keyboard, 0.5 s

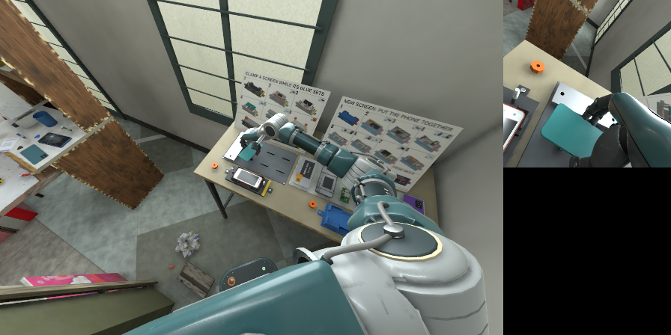R -5 621 498, 0 100 0, -80 0 61, 55, tips 16 12 124, 24 82 126, 6 81 125, -10 41 58, -21 41 52. Base. Head -18 57. Camera 691, 0 84 54, 100 0 0

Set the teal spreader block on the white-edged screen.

> r5 s26 e20 x15 ring 0 1 -1 little 0 1 -1
